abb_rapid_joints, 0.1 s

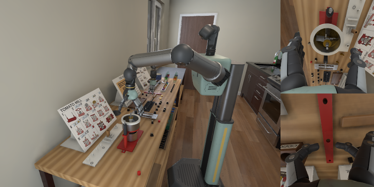R joints 91 76 -112 81 -70 3 21, 453 -581 27, 0 0 -100, 25 97 0, 39, tips 0 -29 129, 23 100 131, 0 28 131, -23 102 129. L joints 123 37 -130 85 -74 26 -61, 596 317 224, 0 2 -100, 97 -25 0, 126, tips 0 76 145, 23 -74 147, 0 -74 147, -23 -74 147. Torso joints 810. Base. Camera 468 1177 676, 7 -93 -36, -100 -8 1
T_ROB_R: MoveAbsJ [91.2,75.8,-111.7,81.2,-69.5,3.2,20.6], vmax, fine, tool0;
T_ROB_R: g_MoveTo 39.3;
T_ROB_R: Set_thumb [0.0,-29.3,129.0];
T_ROB_R: Set_index [23.0,100.3,131.3];
T_ROB_R: Set_middle [0.0,27.7,130.9];
T_ROB_R: Set_ring [-23.0,102.5,129.0];
T_ROB_L: MoveAbsJ [122.6,36.8,-129.9,85.1,-73.9,26.1,-61.3], vmax, fine, tool0;
T_ROB_L: g_MoveTo 126.1;
T_ROB_L: Set_thumb [0.0,75.8,144.9];
T_ROB_L: Set_index [23.0,-73.9,146.8];
T_ROB_L: Set_middle [0.0,-73.7,146.6];
T_ROB_L: Set_ring [-23.0,-74.0,146.7];
Set_torso [810.0];
Set_base [0.0,0.0,0.0];

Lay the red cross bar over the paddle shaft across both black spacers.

T_ROB_R: MoveAbsJ [90.7,75.6,-111.8,81.2,-69.0,3.2,20.8], vmax, fine, tool0;
T_ROB_R: g_MoveTo 38.6;
T_ROB_R: Set_thumb [0.0,-29.0,129.2];
T_ROB_R: Set_index [23.0,103.0,128.6];
T_ROB_R: Set_middle [0.0,27.5,131.1];
T_ROB_R: Set_ring [-23.0,103.2,128.4];
T_ROB_L: MoveAbsJ [122.5,36.7,-129.9,85.0,-73.9,26.2,-61.4], vmax, fine, tool0;
T_ROB_L: Set_thumb [0.0,75.5,145.0];
T_ROB_L: Set_index [23.0,-73.8,146.8];
T_ROB_L: Set_middle [0.0,-73.6,146.7];
T_ROB_L: Set_ring [-23.0,-73.9,146.8];
